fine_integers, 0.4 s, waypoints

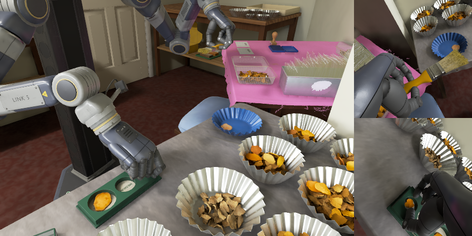R 482 -256 10, 0 0 -100, 98 19 0, 13, tips 18 27 106, 18 65 107, 7 44 65, -10 42 58, -22 41 53. L 414 240 165, -1 -26 -97, -100 5 0, 4, tips 19 -33 106, 18 -58 108, 6 -45 62, -10 -43 56, -22 -42 51. Base. Camera 787 -550 405, -49 71 -51, 83 56 -2
48231,-25597,1030,19981,24227,44,1271,1811,2706,10619,1830,6507,10717,663,4445,6524,-961,4163,5828,-2171,4079,5292,41417,24021,16468,20218,-21351,2690,377,1939,-3307,10634,1825,-5830,10800,632,-4537,6240,-995,-4302,5563,-2199,-4206,5057,0,0,0

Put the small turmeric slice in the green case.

48360,-25390,2650,20016,24216,34,1973,1643,2157,10621,1611,7344,10717,663,4340,7387,-959,4135,6320,-2179,3988,5751,41418,24011,16485,20219,-21351,2692,0,2000,-4006,10292,2019,-5099,10414,636,-4459,6314,-1006,-4326,5553,-2131,-4120,5121,-4,-2,0
